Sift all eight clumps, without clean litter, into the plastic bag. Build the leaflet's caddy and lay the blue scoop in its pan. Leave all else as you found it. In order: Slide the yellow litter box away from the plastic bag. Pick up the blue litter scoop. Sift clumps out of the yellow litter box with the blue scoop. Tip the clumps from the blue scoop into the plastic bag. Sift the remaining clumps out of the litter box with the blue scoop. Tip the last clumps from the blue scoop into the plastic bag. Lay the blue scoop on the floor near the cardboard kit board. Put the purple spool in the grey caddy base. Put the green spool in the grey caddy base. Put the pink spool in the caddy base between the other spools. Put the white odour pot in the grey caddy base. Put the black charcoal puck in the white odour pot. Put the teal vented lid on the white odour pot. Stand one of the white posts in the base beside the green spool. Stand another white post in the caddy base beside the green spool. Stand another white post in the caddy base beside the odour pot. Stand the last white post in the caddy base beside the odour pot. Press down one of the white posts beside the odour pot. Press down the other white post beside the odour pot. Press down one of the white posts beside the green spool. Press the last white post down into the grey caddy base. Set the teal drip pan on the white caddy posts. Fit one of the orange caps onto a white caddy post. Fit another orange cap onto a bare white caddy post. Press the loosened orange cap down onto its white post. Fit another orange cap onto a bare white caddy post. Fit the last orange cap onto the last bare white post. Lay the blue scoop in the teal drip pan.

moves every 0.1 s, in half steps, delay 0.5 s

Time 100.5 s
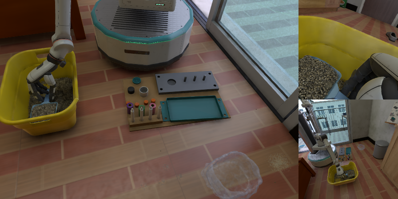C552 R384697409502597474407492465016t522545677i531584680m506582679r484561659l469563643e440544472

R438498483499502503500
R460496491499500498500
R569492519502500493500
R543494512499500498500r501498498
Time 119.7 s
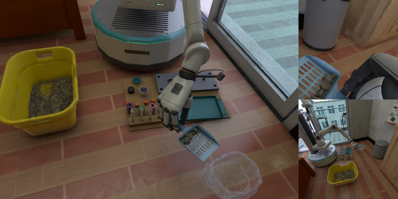C552 R539671352515597480431496428016t522545677i531584680m506582679r484562659l469563643e525535459

R540510483499496498500
R522502490
hold
R498496501497500499500
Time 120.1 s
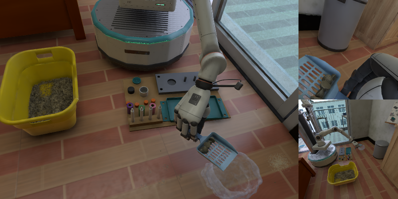C552 R557677345516597480434495425016t522545677i531584680m506582679r484562659l469563643e532547457

hold
hold
hold
hold
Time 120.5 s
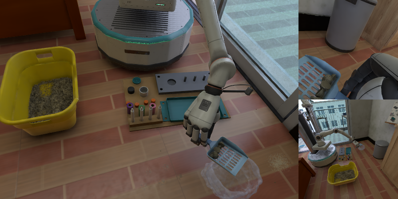C552 R564679342516597481436495423016t522545677i531584680m506582679r484562659l469563643e535556457

R497496499
hold
R497496499
hold
